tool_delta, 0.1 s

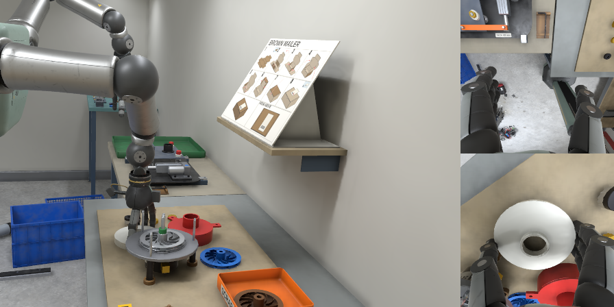R -218 540 1190, 1 100 0, 9 0 100, 126, tips 0 -77 144, 23 63 147, 0 67 146, -23 64 147. L -376 260 1629, 0 100 0, 24 0 -97, 126, tips 0 76 145, 23 -74 147, 0 -74 147, -23 -74 147. Base. Camera 572, 2 23 97, 100 -8 0

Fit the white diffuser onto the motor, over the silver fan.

R501500488500500500485t500518506i500493502m500488502r500492501 L500500500500500500500 B500500500
